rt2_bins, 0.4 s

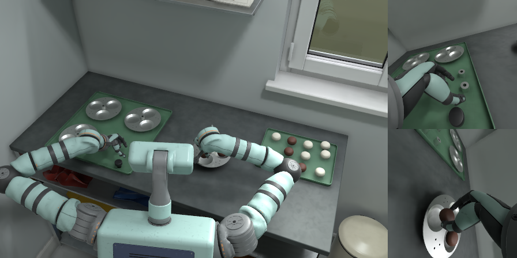R 554 -92 64, 18 -23 -96, 80 60 0, 17, tips 13 18 104, 13 58 105, 5 38 53. L 540 227 53, 7 -48 -88, -99 -13 -1, 27, tips 13 -12 105, 12 -66 106, 5 -37 62. Base. Camera -476 -177 1155, 73 9 -68, 12 -99 0

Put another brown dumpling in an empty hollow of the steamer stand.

0 128 127 118 128 128 128 249 128 127 128 128 129 128 128 128 128 128 128 128 128 128 128 169 128 128 128 128 128 128 128 128 128 128 128 128
